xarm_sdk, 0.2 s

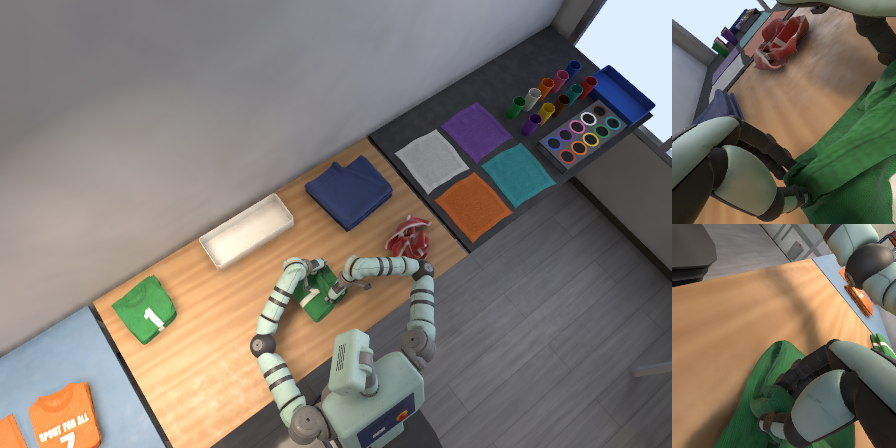R 477 -107 838, 0 1 -100, -8 100 1, 17, tips 12 24 104, 18 52 107, 2 55 106. L 607 -111 840, 0 -2 -100, -8 100 -2, 17, tips 13 -26 104, 18 -53 106, 3 -57 105. Base. Camera 141 229 2662, 30 -26 -92, -55 -83 5
right.set_servo_cartesian([476.8, -107.5, 837.5, 179.6, -0.1, -175.2])
right.set_gripper_position(179)
right.move_thumb(12.4, 23.7, 104.4)
right.move_index(18.1, 52.1, 106.6)
right.move_middle(1.7, 54.6, 106.4)
left.set_servo_cartesian([607.1, -110.9, 839.6, -178.6, 0.1, -175.5])
left.set_gripper_position(175)
left.move_thumb(13.3, -25.7, 104.4)
left.move_index(18.0, -52.6, 105.9)
left.move_middle(3.3, -57.2, 105.3)
base.move(0.0, 0.0, 0.0)

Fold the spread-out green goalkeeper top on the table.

right.set_servo_cartesian([477.4, -110.0, 837.9, 181.6, -0.1, -175.2])
right.set_gripper_position(573)
right.move_thumb(12.8, 5.7, 104.0)
right.move_index(17.0, 72.5, 104.3)
right.move_middle(3.8, 71.2, 104.2)
left.set_servo_cartesian([607.4, -112.3, 840.0, -177.7, -0.2, -175.6])
left.set_gripper_position(580)
left.move_thumb(12.7, -5.5, 104.2)
left.move_index(17.5, -73.1, 104.9)
left.move_middle(3.3, -71.7, 105.2)
base.move(0.1, -0.1, 0.0)
